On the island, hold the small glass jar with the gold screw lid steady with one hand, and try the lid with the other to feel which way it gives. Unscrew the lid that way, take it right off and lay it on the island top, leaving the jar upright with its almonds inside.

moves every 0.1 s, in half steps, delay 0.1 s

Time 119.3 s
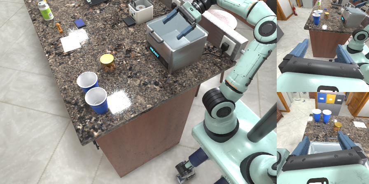C555 R528640433420543458445476580094e609614391 L528647258456537582589508544094e615606249

hold
R483498496499506498500 L494506518
R459494490497514495500 L483516545502500499500
R429492480495524491500 L473528578503500501500
R406488473493532488500 L463538600504500500500
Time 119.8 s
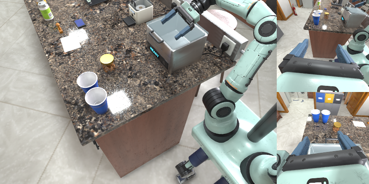C555 R524640432419544461449478583094e608613390 L526648262456537582589507544094e615606250

R395488471493536485500 L460544614504500500500
R392490473492538484500 L458546619504500500500
R394498476491540485500 L458546622504500500500
R400506479492540486500 L456546623504498500500
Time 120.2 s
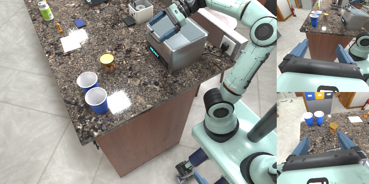C555 R508638428417550476464485592094e600606381 L520655280456534583589506544094e613606250

R407516482492540486500 L456546623504498500500
R416522486492540486500 L457548625504498500500
R422532492491540485500 L457548625504500500500
R429542495491540485500 L456548623504500500500
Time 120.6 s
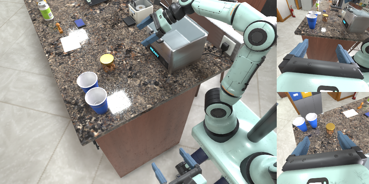C555 R492640425417556492485491599094e590602373 L513662300456532584589505545094e605607250

R436550499492540486500 L456546623506500499500
R443558502493540485500 L456546623
R445564506493540485500 L456546623504498500500
R445570506492538484500 L456546623504498500500
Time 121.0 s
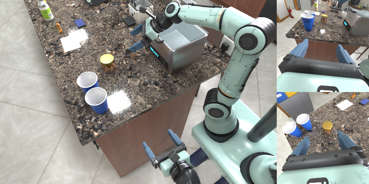C555 R482649425422563508507497600094e581600368 L506670320457530585589503545094e592610250

R440578509492536486500 L454546624504498500500
R437584513493532488500 L455546622504498500500
R438584514495526491500 L458544615504500500500
R444576516497518495500 L464538602504500500500
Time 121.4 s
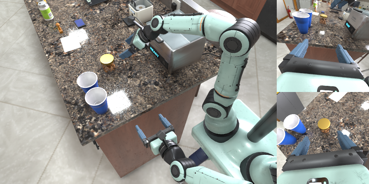C555 R472661426430569519527500596094e569599368 L498677340456528585589501545094e576616254

R450566514498510497500 L469532587504500500500
R456556513 L473528575
R469542510 L478522556503498501500
R481524507
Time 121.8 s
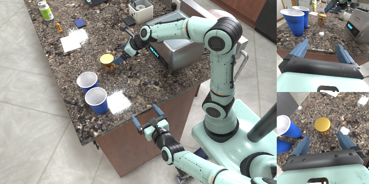C555 R464672428433571523532500595094e559601373 L493683354457527586589500545094e564622261

hold
hold
hold
hold
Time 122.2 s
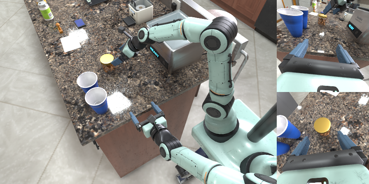C555 R462674429433571523532500595094e556602375 L492684357456526586589500546094e561624264

R481522507
R460542515
R436568523
R423578528
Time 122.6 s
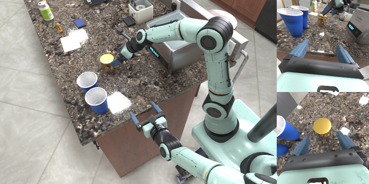C555 R459678430433571523532500595094e554603376 L492684357456526586589500546094e561624264

R424578525
R432570523
R447554516
R461540512
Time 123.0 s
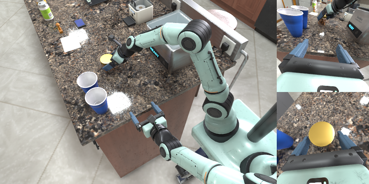C555 R446691435433571523532500595094e539612385 L492684357456526586589500546094e561624264

R473528510
R483518506
R489510505
hold
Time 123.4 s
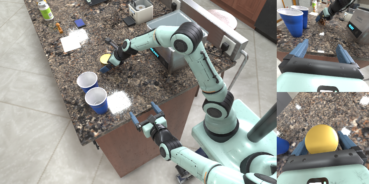C555 R443695436433571523532500595094e535614387 L492684357456526586589500546094e561624264

hold
hold
R500500500500500500460
R500500500500500500460
R500500500500500500460
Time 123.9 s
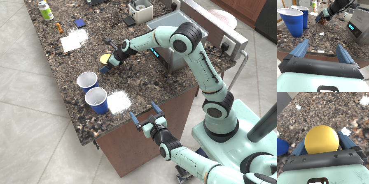C555 R442695436433571523532500595082e535615387 L492684357456526586589500546094e561624264

R500500500500500500490
R500498500500500500490
R500490500500500500490
R500480500
R500466500
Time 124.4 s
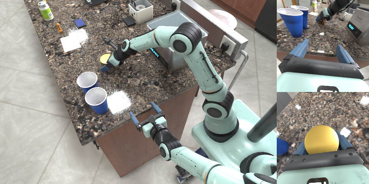C555 R442695436433571523532500595081e535615387 L492684357456526586589500546094e561624264

R502460499
R502466499
hold
hold
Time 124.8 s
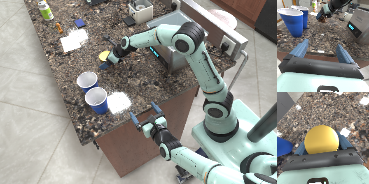C555 R442689436433571523532500595081e536613386 L492684357456526586589500546094e561624264

hold
hold
R517496471500490500500
R534496441500480500500
R554494408500470500500
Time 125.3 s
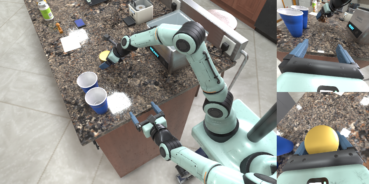C555 R443689434433571521530500595081e537613385 L492684357456526586589500546094e561624264

R565492388500464500500
R572492376500458500500
R574494372500456500500
R576494371500456500500
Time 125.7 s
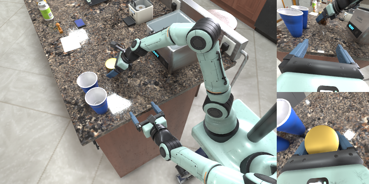C555 R455688414429571506508500600081e550605379 L492684357456526586589500546094e561624264

R575496374500458500500
R570506384500462500500
R560518400499466498500
R543532432499476498500
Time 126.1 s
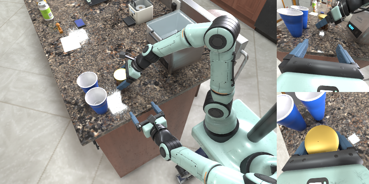C555 R466688395430570491486499599081e561601375 L492684357456526586589500546094e561624264

R526540458499484498500
R512538481
R505532492
hold
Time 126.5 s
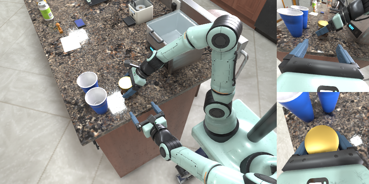C555 R469694390431571485479500598081e561602376 L492684357456526586589500546094e561624264

R502510499500500500513
hold
hold
hold
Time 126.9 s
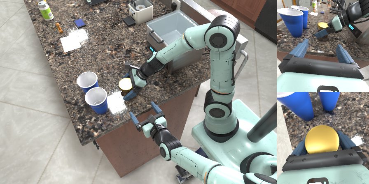C555 R470695390431571485479500598094e560602376 L492684357456526586589500546094e561624264

R500500500499500498500
R502496499502500487500e498498485
R504490500504500476500
R506484501507500465500
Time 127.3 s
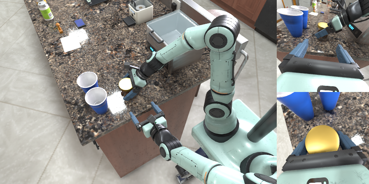C555 R470695390435574485479501598094e560602375 L492684357456526586589500546094e561624264

R508480502510500459500
R509480504511500456500
R511482507511502453500
R513482506511502453500
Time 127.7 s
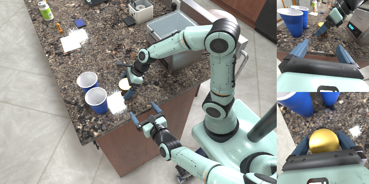C555 R471692390451586489478500598094e558601371 L492684357456526586589500546094e561624264

R513480506511502453500
R513478506511500453500
R513476506511500453500
R512476504511500453500
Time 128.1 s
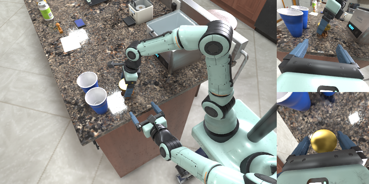C555 R473689390475597494478500598094e553602370 L492684357456526586589500546094e561624264

R512474504511502456500
R509480504509502464500
hold
R501494502
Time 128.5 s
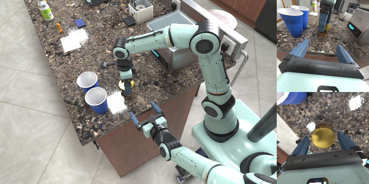C555 R475685391498600500479500598094e547605375 L492684357456526586589500546094e561624264

R500498500
hold
hold
R500500500500500500495 L487512524
L475524551
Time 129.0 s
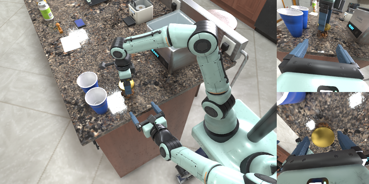C555 R475684391500600500479500598090e545606376 L492684357456526586589500546094e560624264

L459538582
L449542597
L445542609
L444536612
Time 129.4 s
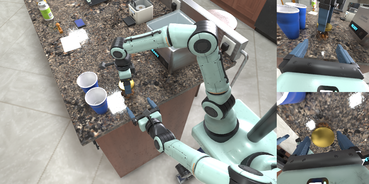C555 R475684391500600500479500598089e546606376 L487688367456526586589500545094e553630271

L447528605
L452518593
L461510573
L469506557
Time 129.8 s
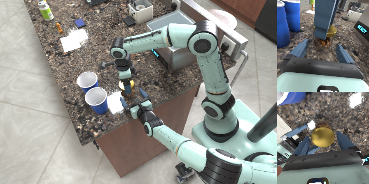C555 R475684391500600500479500598089e546606376 L478694385456526586589500545094e545640285

L478504541
L485502528
L490500518
hold
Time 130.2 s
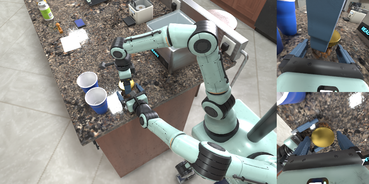C555 R475684391500600500479500598089e546606376 L474695393456526586589500546094e543646291

hold
hold
R500502500500500500460 L500500500500500500460
R500502500500500500460 L500500500500500500460
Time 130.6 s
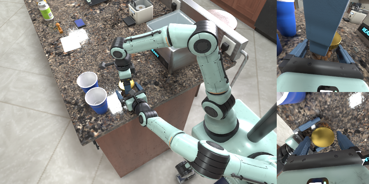C555 R475684391500600500479500598089e546606376 L473695394456526586589500546094e543647292

R500502500500500500460 L500500500500500500460
R500500500500500500490 L500500500500500500490
R500500500500500500490 L500500500500500500490
R500500500500500500490 L500500500500500500490
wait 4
R500500500500494500500
R500500500500488500500
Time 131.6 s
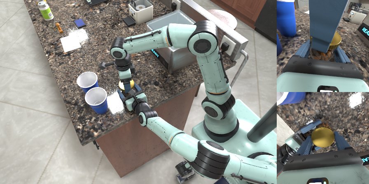C555 R475684391500600500479500598074e545606376 L473695394456526586589500546076e543647292

R500500500500482500500
R500500500500480500500
R500500500500482500500
hold
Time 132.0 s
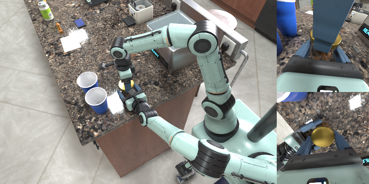C555 R475684391500600500472500596074e546606376 L473695394455526585588500547076e543646292

hold
hold
hold
R500500500500502500500
R500500500500508500500
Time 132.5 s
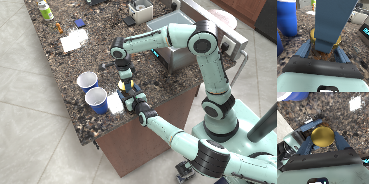C555 R475684391500600500470500596073e545606376 L473695394454526585588500547076e543646293

R500500500500514500500
R500500500500518500500
R498500501500520500500
R496500500501524502500
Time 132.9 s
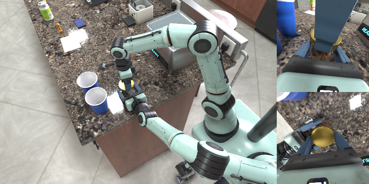C555 R475684391500600500474500596073e546606376 L473695394457526586589500545076e542647291

R494500501501528502500
R494500501500530504500
R494500501499526503500
L496500500
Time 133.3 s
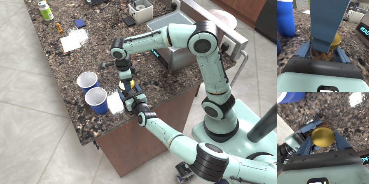C555 R475684391501600500481500598074e545606376 L474695394458526587590500543076e542648290

hold
hold
hold
R497500502499504503500
R497500502499498503500
